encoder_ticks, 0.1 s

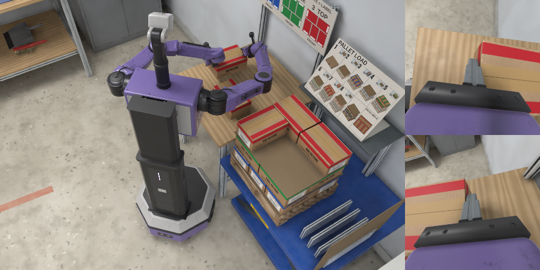R joints 79 45 89 61 115 44 -61, 731 -251 160, 55 56 -62, 69 -72 -3, 0. L joints 95 -15 68 59 37 104 85, 581 -79 157, 51 35 -79, 63 -78 5, 0. Torso joints 682. Base. Camera -1067 -502 1705, 57 17 -80, 26 -97 -2
2950,2558,3063,2737,3358,2547,1357,0,3128,1874,2827,2719,2469,3234,3014,0,682,0,0,2048

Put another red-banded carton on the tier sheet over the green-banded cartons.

3016,2580,3047,2785,3328,2582,1415,0,3192,1880,2854,2727,2495,3273,2968,0,682,0,0,2048
